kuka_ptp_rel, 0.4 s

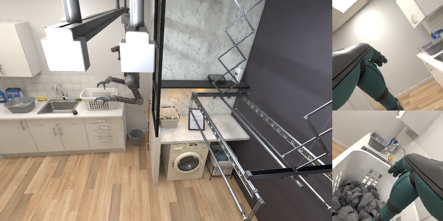R joints -4 31 -8 123 5 -64 31, 526 -292 1285, 30 -4 -95, 95 -10 30, 96, tips 15 -13 123, 21 106 124, 4 106 125, -13 107 122. L joints -29 -1 -2 131 -3 -23 1, 467 220 1291, 67 0 -74, -74 0 -67, 96, tips 15 12 123, 21 -106 124, 4 -106 125, -13 -107 122. Torso joints 746. Base. Camera -64 2441 2506, -16 -84 -52, -99 15 7

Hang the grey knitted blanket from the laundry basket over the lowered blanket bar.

R: PTP_REL {A1 11.13, A2 0.48, A3 -4.27, A4 -20.35, A5 13.52, A6 -2.56, A7 -9.17}
